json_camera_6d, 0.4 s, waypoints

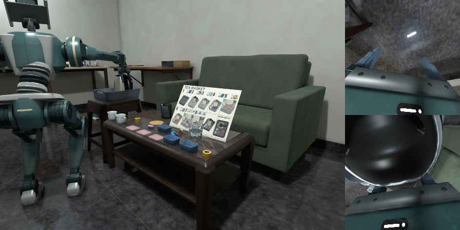R -423 -314 1770, 18 97 14, 57 -22 79, 70. L -1211 -338 1457, -1 90 43, -100 2 -9, 110. Base. Camera 817, -1 -96 -26
{"right": {"position": [-0.423, -0.314, 1.770], "rotation": [-0.805, 0.058, 0.590, 0.566, -0.221, 0.794], "gripper": 0.070}, "left": {"position": [-1.211, -0.338, 1.457], "rotation": [0.088, 0.426, -0.900, -0.996, 0.024, -0.086], "gripper": 0.110}, "base": [0.000, 0.000, 0.000]}

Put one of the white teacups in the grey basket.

{"right": {"position": [-0.436, -0.380, 1.756], "rotation": [-0.805, 0.057, 0.590, 0.566, -0.222, 0.794], "gripper": 0.070}, "left": {"position": [-1.134, -0.269, 1.478], "rotation": [0.444, 0.343, -0.828, -0.895, 0.121, -0.430], "gripper": 0.080}, "base": [0.000, 0.000, 0.000]}
